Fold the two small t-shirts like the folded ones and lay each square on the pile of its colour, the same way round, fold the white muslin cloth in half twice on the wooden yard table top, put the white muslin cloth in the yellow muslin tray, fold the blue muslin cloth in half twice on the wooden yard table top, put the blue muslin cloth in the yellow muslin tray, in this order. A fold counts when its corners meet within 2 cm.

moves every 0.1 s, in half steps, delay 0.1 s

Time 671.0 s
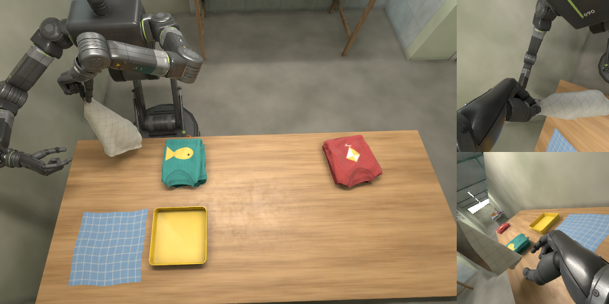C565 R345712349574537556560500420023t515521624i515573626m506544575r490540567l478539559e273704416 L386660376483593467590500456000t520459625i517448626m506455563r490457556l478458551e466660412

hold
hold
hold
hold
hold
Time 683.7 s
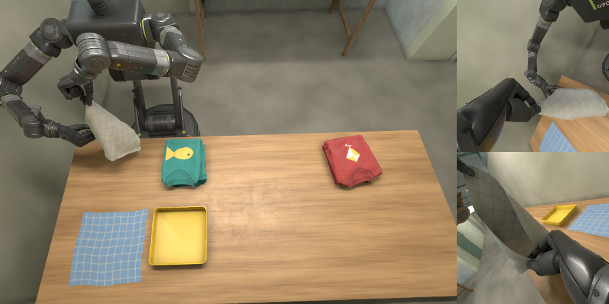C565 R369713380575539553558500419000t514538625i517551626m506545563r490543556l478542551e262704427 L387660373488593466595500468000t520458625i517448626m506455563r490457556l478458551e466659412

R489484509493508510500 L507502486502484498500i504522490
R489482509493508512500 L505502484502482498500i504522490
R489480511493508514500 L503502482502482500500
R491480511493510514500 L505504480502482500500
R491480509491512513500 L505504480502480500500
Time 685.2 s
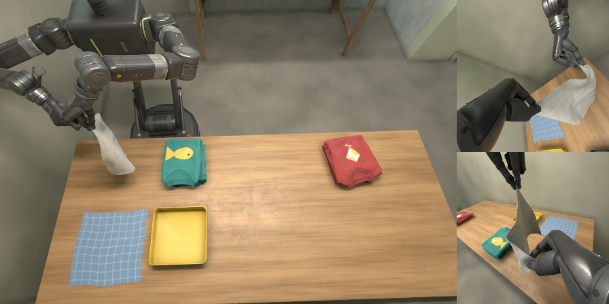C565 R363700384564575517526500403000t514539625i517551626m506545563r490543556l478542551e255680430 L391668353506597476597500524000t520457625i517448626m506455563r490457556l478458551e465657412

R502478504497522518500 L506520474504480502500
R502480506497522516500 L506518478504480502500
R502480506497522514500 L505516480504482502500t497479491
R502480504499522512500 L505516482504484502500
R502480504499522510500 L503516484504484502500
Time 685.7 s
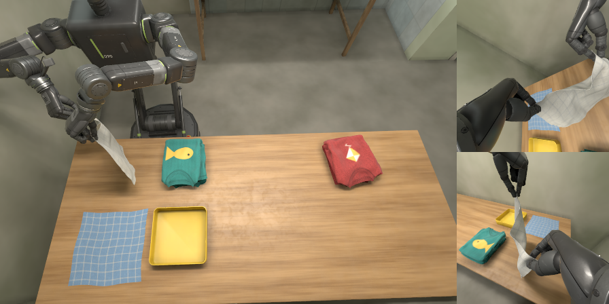C565 R362695384554584503506500400000t514539625i517551626m506545563r490543556l478542551e260673424 L393674346509598481591500542000t520457625i517448626m506455563r490457556l478458551e463659411

R502482504499520510500 L503514484504484502500
R502484504501520510500 L503512486504486502500
R502484502501522510500 L503512488504488502500
R502484502501522508500 L503512488504488502500
R504484504501520508500 L503510488504488502500
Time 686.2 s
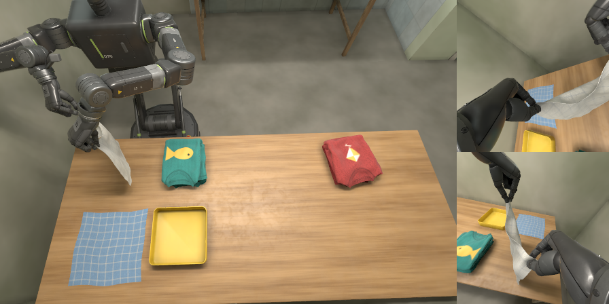C565 R362691384546589494487500401000t513539625i517551626m506545563r490543556l478542551e267666418 L393678342509599487585500553000t520457625i517448626m506455563r490457556l478458551e461660410

R504486504502518506500 L503510490502490504500
R502488502502518506500 L503510492502490504500
R500488502502518506500 L504508494504492502500
R502488502500516506500 L502506496504492502500
R502490502500516504500e523476492 L500508496502492502500
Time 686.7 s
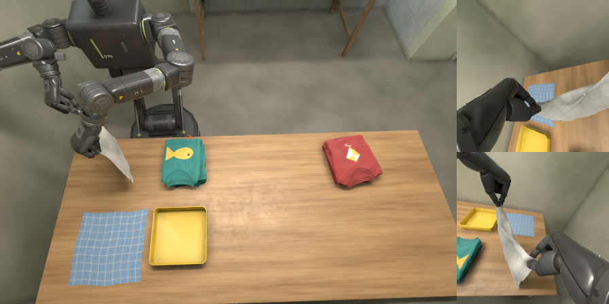C565 R362688384539591488469500405000t513539625i517551626m506545563r490543556l478542551e274660413 L393682339507599491579500561000t520457625i517448626m506455563r490457556l478458551e460661409

R502490502502516504500 L500508496502494502500
R502488502502516502500 L502506496502494502500
R502490502502516502500 L502506496502494502500
R502492502500514502500e518482495 L502506498502496502500
R502492502500512502500e512476501 L500504500502496502500
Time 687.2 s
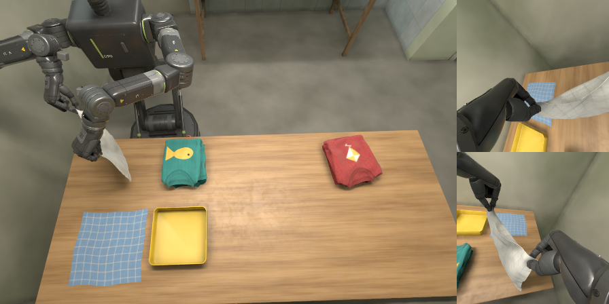C565 R362686384534592483456500410000t513539625i517551626m506545563r490543556l478542551e279655411 L394684337506600493575500566000t520457625i517448626m506455563r490457556l478458551e460662409

R502494502500508502500 L500502500
hold
R500498502
hold
hold
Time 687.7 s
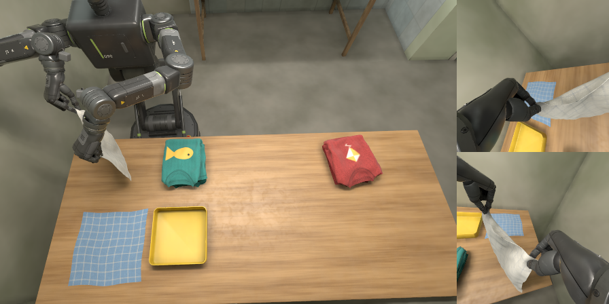C565 R362685383532593481450500413000t513539625i517551626m506545563r490543556l478542551e282652411 L394685337505600494574500567000t520457625i517448626m506455563r490457556l478458551e459663408

hold
L500496504
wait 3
B500501499
B500505492
B500512479
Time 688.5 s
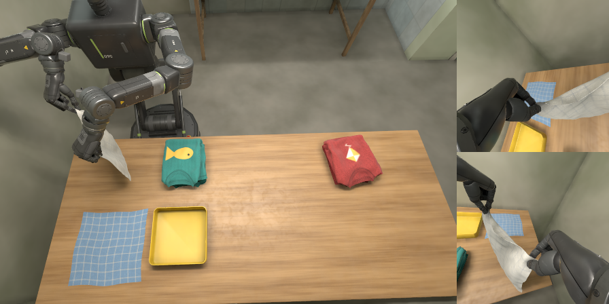C565 R362685383532593481450500413000t513539625i517551626m506545563r490543556l478542551e282652411 L393685337505600494574500567000t520457625i517448626m506455563r490457556l478458551e459663408

B501520464
B501527452
B502533442
B502539433
B503542427
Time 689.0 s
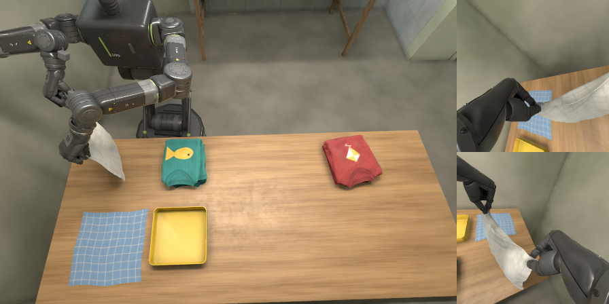C565 R358685387529593476436500423000t513539625i517551626m506545563r490543556l478542551e284652425 L381685336504600494584500554000t520457625i517448626m506455563r490457556l478458551e459663397

B503542427
B503542427
B503540430
B503536436
B502531445
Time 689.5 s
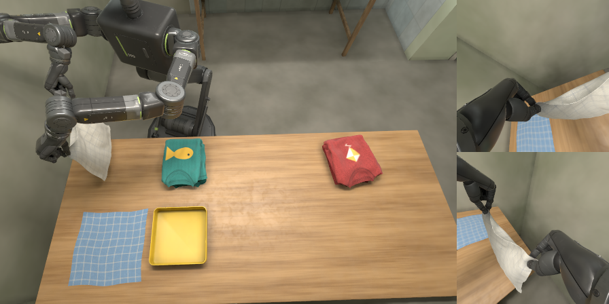C565 R355685394521593469418500442000t512539625i517551626m506545563r490543556l478542551e292652451 L364685339502600493596500529000t520457625i517448626m506455563r490457556l478458551e454663377

B501524457
B500516471
B500508485
L497498506
hold
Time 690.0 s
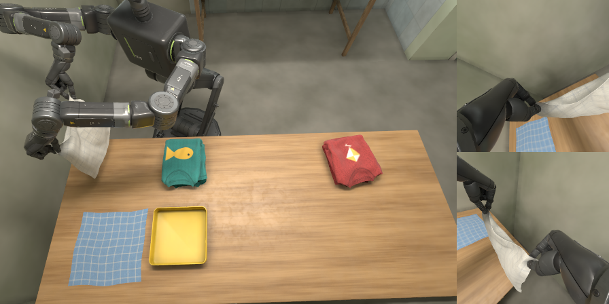C565 R354685397517593467412500453000t512539625i517551626m506545563r490543556l478542551e300652464 L356685341501600493598500518000t520457625i517448626m506455563r490457556l478458551e449663367

hold
hold
hold
hold
hold
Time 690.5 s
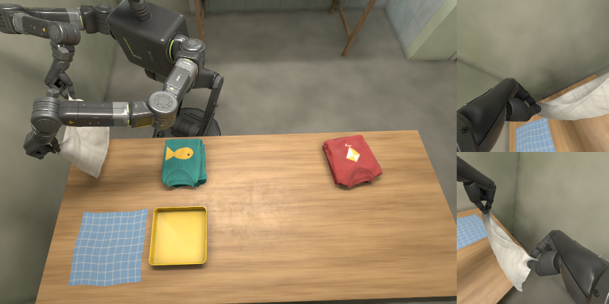C565 R353685398517593467412500453000t512539625i517551626m506545563r490543556l478542551e300652464 L355685342501600493598500518000t520457625i517448626m506455563r490457556l478458551e449663367

hold
hold
hold
hold
hold
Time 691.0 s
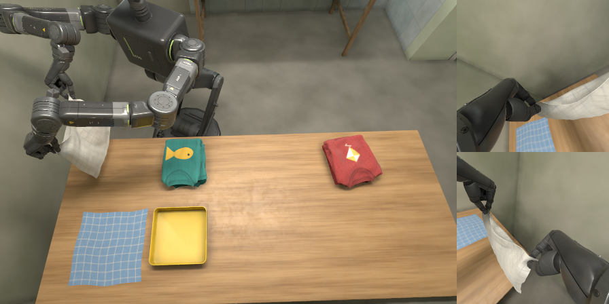C565 R353685398517593467412500453000t512539625i517551626m506545563r490543556l478542551e300652464 L355685342501600493598500518000t520457625i517448626m506455563r490457556l478458551e449663367

hold
R498504501 L500502500
R496512497e501494506 L495506496
R493520495500502500500e499488512 L493514490500502500500
R488526495500504500500 L492518489500504500500
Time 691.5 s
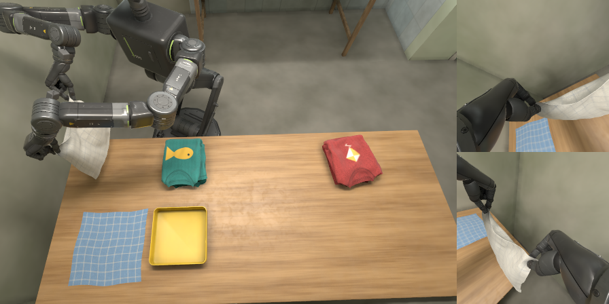C565 R353687397517593467412500453000t512539625i517551626m506545563r490543556l478542551e299652464 L354686341501600493598500518000t520457625i517448626m506455563r490457556l478458551e449663367

R486530494 L491520487
R487530493500502500500 L491518487500502500500
R491524496500502500500 L493516490500502500500
R495516498 L495510494
hold
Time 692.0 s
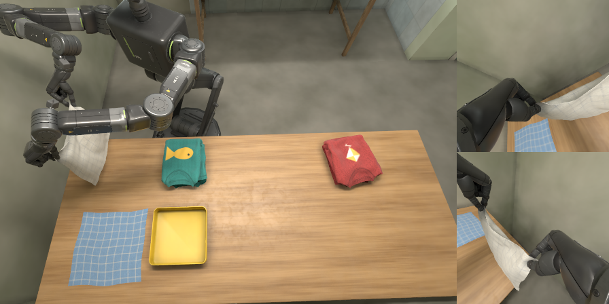C565 R349694395517593467411500455000t512539625i517551626m506545563r490543556l478542551e298654465 L352692337501600493599500515000t520457625i517448626m506455563r490457556l478458551e445666368

hold
hold
L503498501
R502498499
hold
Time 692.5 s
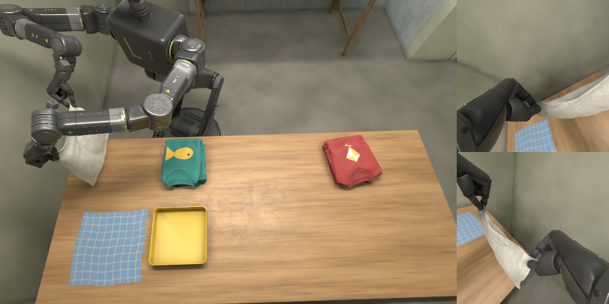C565 R349695395517593467411500455000t512539625i517551626m506545563r490543556l478542551e298655465 L351692337501600493599500515000t520457625i517448626m506455563r490457556l478458551e445667368

L503498501
L503498501
hold
hold
hold
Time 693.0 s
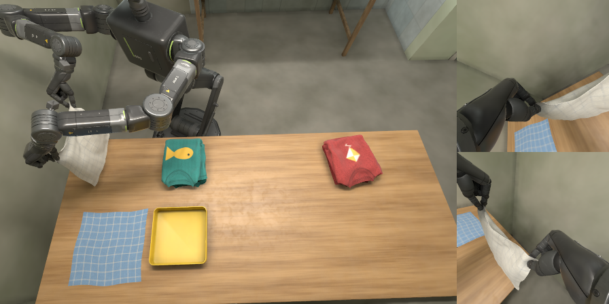C565 R349695395517593467411500455000t512539625i517551626m506545563r490543556l478542551e298655465 L352692337501600493599500515000t520457625i517448626m506455563r490457556l478458551e445667368

hold
hold
hold
hold
hold
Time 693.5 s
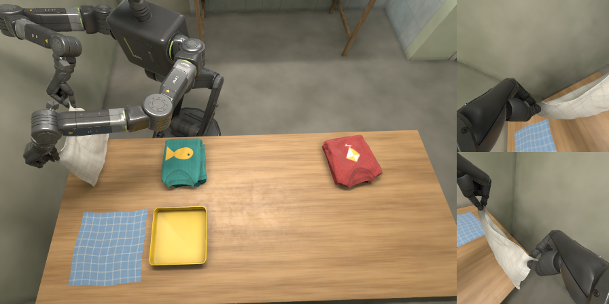C565 R349695395517593467411500455000t512539625i517551626m506545563r490543556l478542551e298655465 L352692337501600493599500515000t520457625i517448626m506455563r490457556l478458551e445667368

hold
hold
hold
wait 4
R508504503498500501500 L507504501501502502500
R514510501 L516512501500502504500
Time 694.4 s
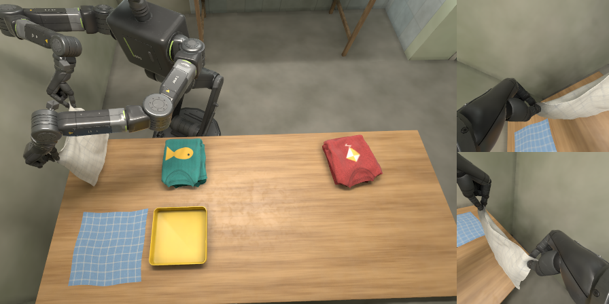C565 R349695395517593467411500455000t512539625i517551626m506545563r490543556l478542551e298655465 L352692337501600493599500515000t520457625i517448626m506455563r490457556l478458551e445667368

R520516499499500503500 L520516499500500504500
R521516498498500505500 L520516499
R522518500 L522516500500500504500
R523518501497500504500 L523518501498500505500
R526520502497502504500 L526520502
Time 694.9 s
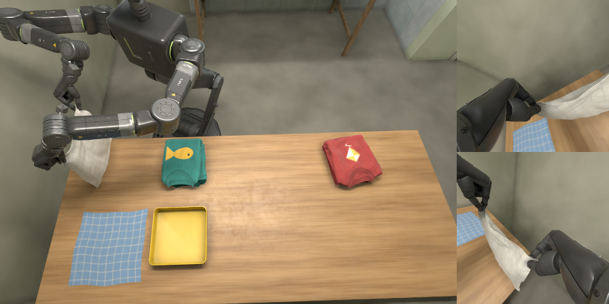C565 R353699394514593466411497455000t512539625i517551625m506545563r490543556l478542551e300656460 L356696336498600493599503515000t520457625i517448626m506455563r490457556l478458551e451671366

R529522503497500504500 L529520503500500504500
R530524502498500505500e521500466 L532524501500500504500
R531526504498500505500e523500466 L533526503498500505500
R536526504498500505500e527502461 L537530505498500505500
R539528505497500504500 L540530504501500506500
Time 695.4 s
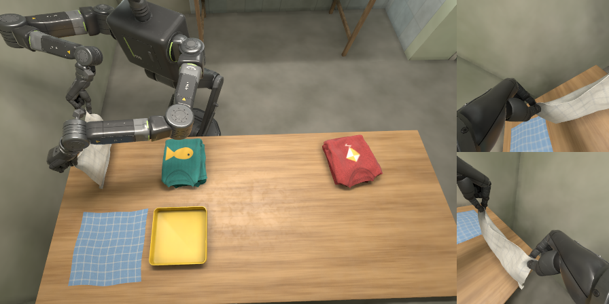C565 R360706394510593464411492455000t512539625i517551625m506545563r490543556l478542551e305656451 L363703336494599492599507515000t520457625i517448626m506455563r490457556l478458551e462676364

R540530504496500505500 L543530504501500506500
R540530504497500506500e545496456 L543528504498500505500e554520503
R543532504498500505500e552482457 L546532505498500505500e557518506
R543530504497500506500e552488457 L548532504500500504500
R544528506 L548530504500502504500
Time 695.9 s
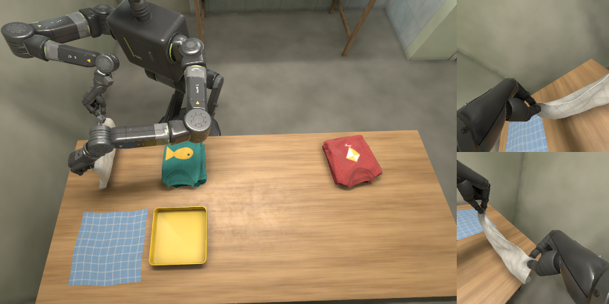C565 R371714395506592461411487455000t512539625i517551625m506545563r490543556l478542551e316656440 L374712337488599491598513515000t520457625i517448626m506455563r490457556l478458551e477682364

R544528506498500505500 L546530505499502507500
R546530505498500505500 L546530505
R545528504497500504500 L546528505500500504500
R541526505497500504500 L544526506500500504500
R539524506497500504500t505523491e545534470 L541524505500500504500
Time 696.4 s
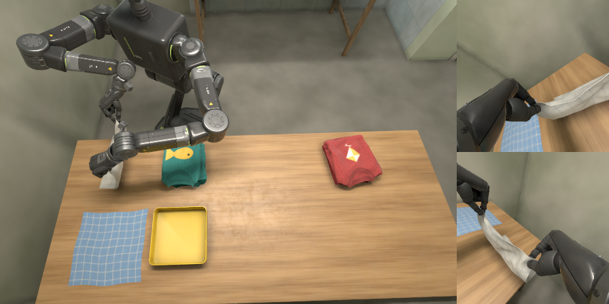C565 R382722395502591459412482456000t512539625i517551625m506545563r490543556l478542551e331660428 L386720337483598491597518515000t520457625i517448626m506455563r490457556l478458551e491688368

R537520506497500504500e542542473 L539522505499500503500
R534520505497500504500e542528478 L536520504499500503500
R533518503e547512482 L534518505499500503500
R531516504498500501500e544502486 L531516504499500503500
R528516506499500503500e538504487 L530516505499500503500
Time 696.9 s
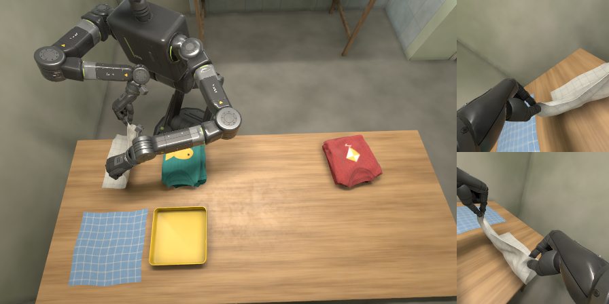C565 R392728396499591458413478456000t512539625i517551625m506545563r490543556l478542551e343667421 L397726338480597490597521515000t520457625i517448626m506455563r490457556l478458551e502691372

R525512505e540502490 L527512504499500503500
R522510504e532502492 L524512503
R521510505498498501500e530504493 L522510504
R520510503e526506493 L521510505499500503500
R517506502 L518506504
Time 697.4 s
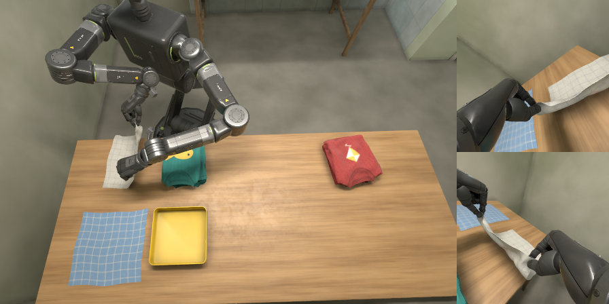C565 R399732396497590457413477456000t512539625i517551625m506545563r490543556l478542551e352668419 L404731338478597490596523515000t520457625i517448626m506455563r490457556l478458551e509692376

R510502502 L511504503
R504500503
R499500503500500500500
hold
hold
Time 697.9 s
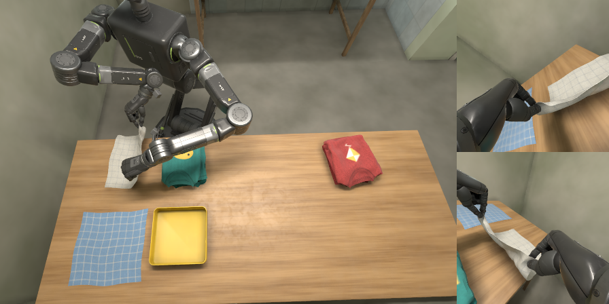C565 R402734396497590457413476456000t512539625i517551625m506545563r490543556l478542551e354669418 L407732338477597490596525515000t520457625i517448626m506455563r490457556l478458551e511693377

hold
L497498504
L496496505
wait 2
L499498503
hold
R496496502 L495498503501500497500
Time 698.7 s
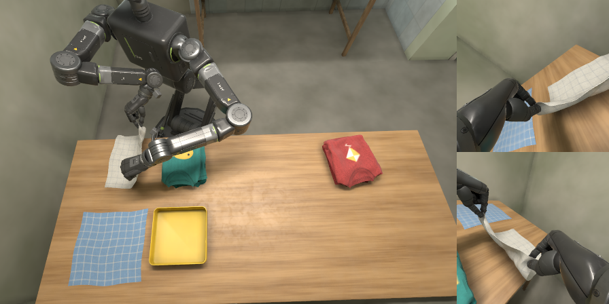C565 R402734396497590457413476456000t512539625i517551626m506545563r490543556l478542551e354669418 L406732338477597490596525515000t520457625i517448626m506455563r490457556l478458551e511693377

R490496503503500496500 L488496502502500495500
R484498504503500492500e469512505 L480496501500500491500
R480498504504502491500e463520506 L478498500499500489500
R479498502506500490500e457520509 L474498502501500488500
R478498500505500488500e456516512 L471498501502500487500
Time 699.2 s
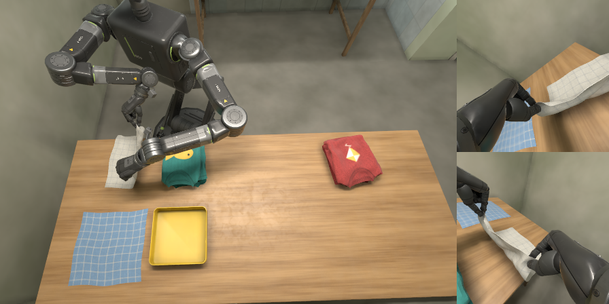C565 R399734396501591459412482456000t512539625i517551626m506545563r490543556l478542551e349671419 L402732338483598490597518515000t520457625i517448626m506455563r490457556l478458551e506692375

R475498500505500488500e451510514 L469496501502500487500
R471500501507500487500 L465496503501500486500
R467498502508500485500 L461496503502500483500
R465496503507500483500 L458496502501500481500
R462500502509500482500 L454500504501500481500
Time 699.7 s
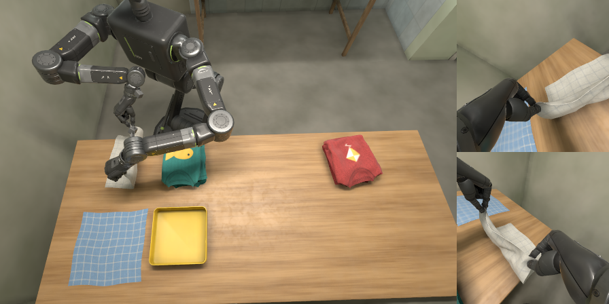C565 R392734396513593465411496455000t512539625i517551625m506545563r490543556l478542551e335673424 L394732338497600493599504515000t520457625i517448626m506455563r490457556l478458551e494691369

R460504501509500482500 L452502503503500480500
R457510500509500482500e428524544 L449508502502500478500
R456516503510500481500 L446516501502500478500e416486486
R456520503510500481500 L447520503503500480500e418488491
R458522502509500482500 L452520503503500480500
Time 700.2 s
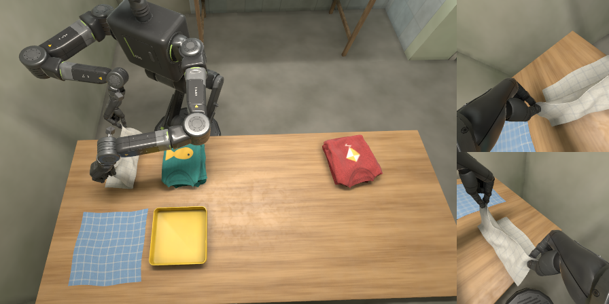C565 R381737396529592473411515456000t512539625i517551625m506545563r490543556l478542551e317678434 L381735338516599495598485515000t520457625i517448626m506455563r490457556l478458551e474688364

R462524502508500485500 L456524503501500481500
R467528502508500485500 L458526502502500483500
R471530501509498486500 L463532503503500485500
R474530502510498488500 L470532502504498486500
R479530502511500490500 L474532502505498488500
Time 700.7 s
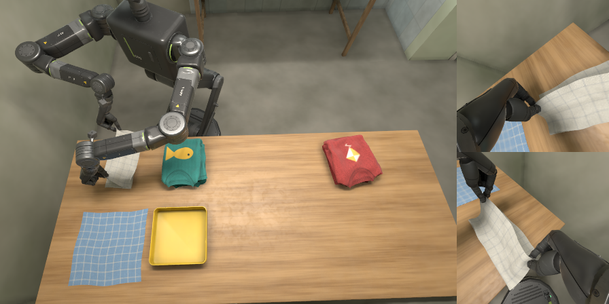C565 R373744396542589480415530457000t512539625i517551625m506545563r490543556l478542551e305683447 L371742339531595499594469514000t520457625i517448626m506455563r490457556l478458551e454688365

R483528502509500491500 L479532502506500490500
R488526502507498492500 L485530501504500491500
R491522500506498495500e491508514 L489524501503498492500
R494520501504500495500e497502506 L492520502502498495500
R495516503504500495500e498502505 L494520501502498495500
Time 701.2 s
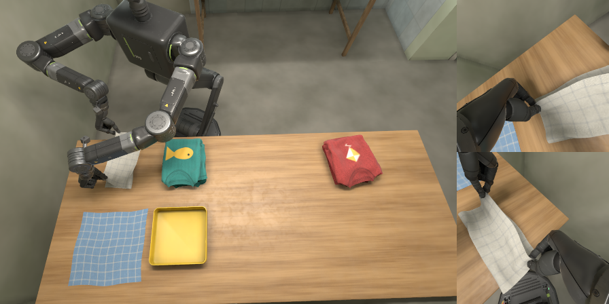C565 R369751397548587487418540459000t512539625i517551625m506545563r490543556l478542551e301687453 L366750339540592504591460514000t520457625i517448626m506455563r490457556l478458551e441690368

R496516502505498497500e497508506 L496520502504500495500
R497514499505498497500 L496516502504500495500
R498510501 L498512501
R499504503502500499500
hold
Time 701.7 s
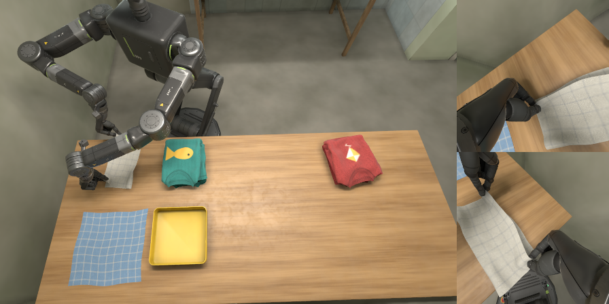C565 R368755397551586491419543460000t512539625i517551625m506545563r490543556l478542551e300689454 L365755339543590506589457513000t520457625i517448626m506455563r490457556l478458551e435692371

R503498501
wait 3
L503498501
L504498500
hold
hold
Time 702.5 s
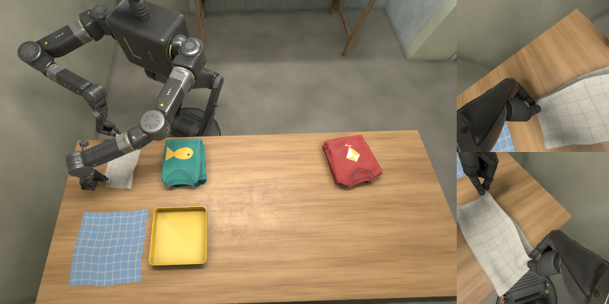C565 R368756397551586491420544460000t512539625i517551625m506545563r490543556l478542551e300689454 L365755339543590506589457513000t520457625i517448626m506455563r490457556l478458551e435693371

hold
R501500502 L503500501501500497500
R503504501 L505504502
R503508501 L510510502
R503510501 L514514501501500497500
R503512501 L516516501
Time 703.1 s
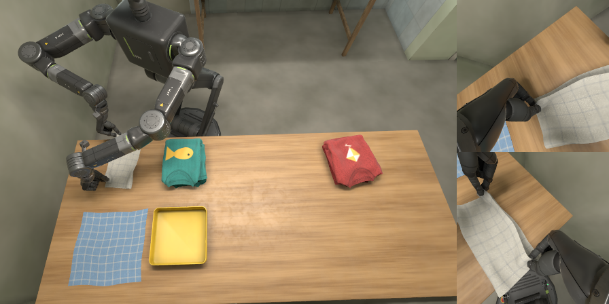C565 R368757397551586491420544460000t512539625i517551625m506545563r490543556l478542551e300690454 L366756339544590507589456513000t520457625i517448626m506455563r490457556l478458551e435693371

R502510499 L514514501501500497500
R502508499 L512510501
R501506502 L508506503499500498500
hold
hold
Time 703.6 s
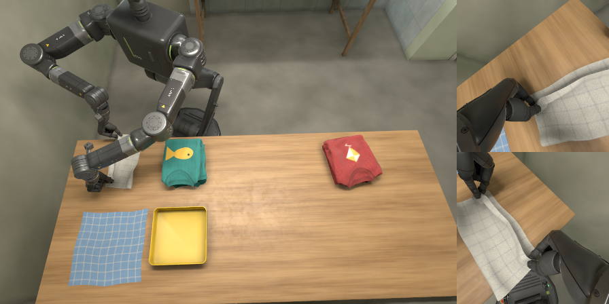C565 R368760397551586491420544460000t512539625i517551625m506545563r490543556l478542551e301691454 L369760339546589507588454513000t520457625i517448626m506455563r490457556l478458551e437695371

hold
hold
R504492500 L503490501
R509486500499500503500 L505482502497500504500
R513480502497500504500 L507474501497500506500
R515476503496500505500 L510470502497500508500
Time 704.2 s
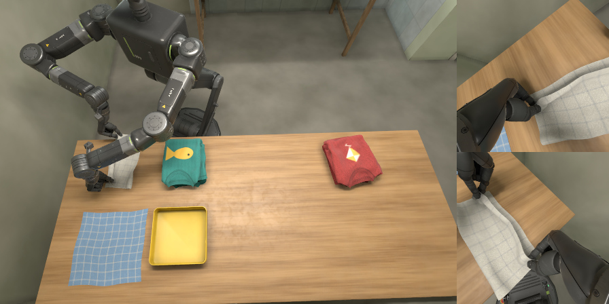C565 R369759397550586491419543460000t512539625i517551625m506545563r490543556l478542551e301691453 L369759339545589506588454513000t520457625i517448626m506455563r490457556l478458551e438694370

R517470502495500507500 L513464502497502511500
R521466500495500507500 L517460502497502511500e544480484
R528462501493500508500e520476469 L522456502496500514500
R533458503492502511500 L526452502494500514500
R539452505491502514500 L536448504493502517500
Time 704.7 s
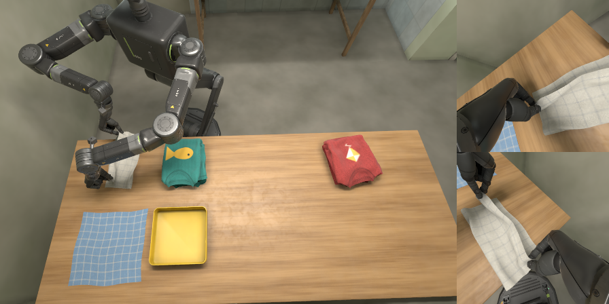C565 R373751397545588487417536458000t512539625i517551625m506545563r490543556l478542551e304687448 L373750339537593503592463514000t520457625i517448626m506455563r490457556l478458551e450690366

R546450505490500515500 L545444504493502517500
R550454505488500515500 L552450504493502517500
R552458504488502515500 L555460505496500518500
R550470505488502515500 L556472504496500518500
R548482504488500515500e565484452 L554482503498500517500
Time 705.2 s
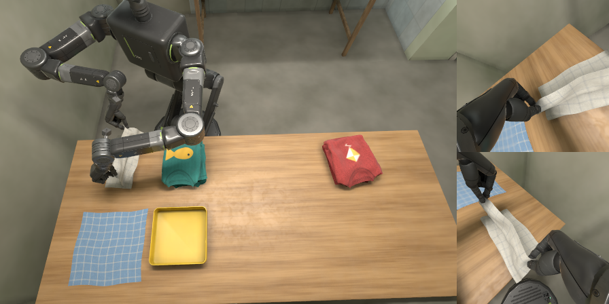C565 R385739397533592477412521456000t512539625i517551625m506545563r490543556l478542551e316681435 L384737339521598496597480515000t520457625i517448626m506455563r490457556l478458551e472688364

R543492504490500515500e566490458 L548490504498500517500
R539494505491500514500e563496465 L543494504498500517500
R532496506492500511500e553496472 L536496504499500514500
R527496504494500510500e542496478 L531496504498500510500
R522496502495500507500e535508484 L524496503499500507500
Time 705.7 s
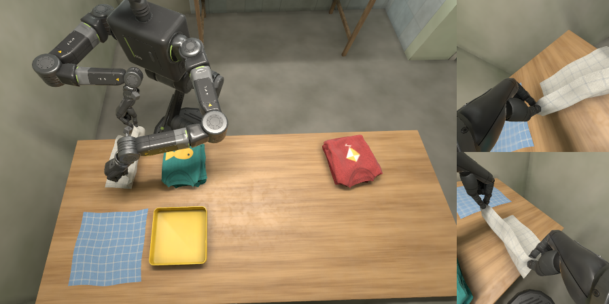C565 R395737397521593469411505455000t512539625i517551625m506545563r490543556l478542551e332679425 L396735339506600494599495515000t520457625i517448626m506455563r490457556l478458551e490690368

R515498503497500506500e526516489 L520496503499500507500
R509500504497500504500e517512493 L511498503
Re505506497 L504498503
hold
hold
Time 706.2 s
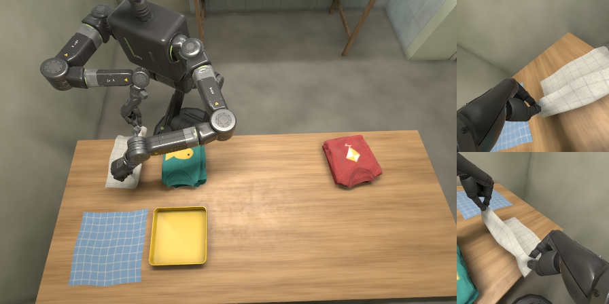C565 R399737397517593467411500455000t512539625i517551625m506545563r490543556l478542551e338681422 L400735339501600493599500515000t520457625i517448626m506455563r490457556l478458551e496690370

hold
hold
R499496503 L497498504
R497496504
hold
hold
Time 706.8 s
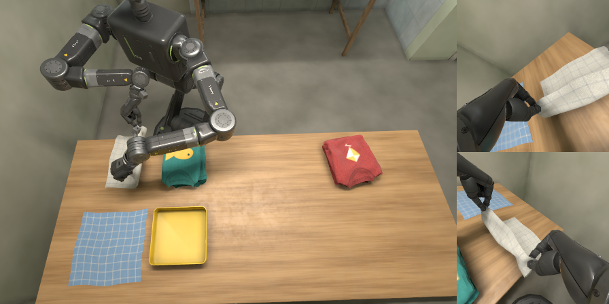C565 R399737397517593467411500455000t512539625i517551625m506545563r490543556l478542551e338681422 L400735339501600493599500515000t520457625i517448626m506455563r490457556l478458551e496690370

hold
R495500503502500499500 L493498504
R489500501501500497500 L486500503501500497500
R485502501502500495500 L480500501500500496500
R483502502502500495500 L479500502499502494500
R481502503503500494500 L479502502501502493500
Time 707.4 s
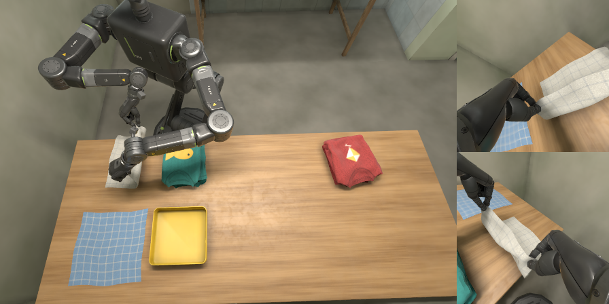C565 R397737397518593468411502455000t512539625i517551625m506545563r490543556l478542551e335681423 L397735339503600494599498515000t520457625i517448626m506455563r490457556l478458551e493690369

R480504501503500494500 L476506501501500493500
R478508500503500494500 L471508501501500493500
R473510501505500493500 L467508502502500490500e458490488
R470512502506500490500 L464510501501500488500e449492489
R467514502508500489500 L462514502501500486500e445496490
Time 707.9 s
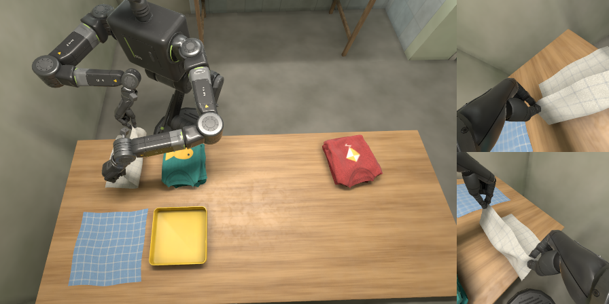C565 R392739397524593471411509456000t512539625i517551625m506545563r490543556l478542551e327682428 L391738339510599495599491515000t520457625i517448626m506455563r490457556l478458551e484690366

R466518500509500486500 L462520502503500485500
R466522500510498485500 L462522500503500485500
R464526501510498485500 L462526502502500483500
R464530501512500485500 L462530502506498481500
R466530500512500485500e459512542 L464532501506498481500
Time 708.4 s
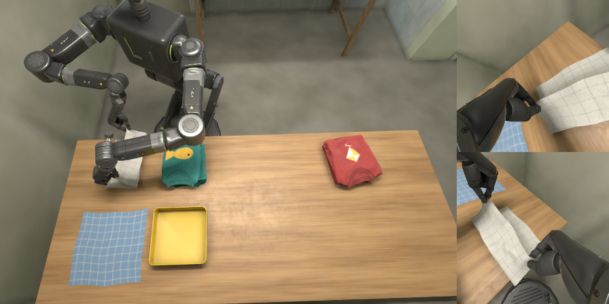C565 R383745397535591479413524456000t512539625i517551625m506545563r490543556l478542551e314686437 L381744339524597498596477514000t520457625i517448626m506455563r490457556l478458551e467690364

R468530499510498485500e462510540 L466532500507498483500
R469528501510498485500 L470530502506498486500
R471526501510500485500 L471528501507498487500
R475520500508500489500 L475524500505500488500
R479520500505500493500 L478524500503500489500
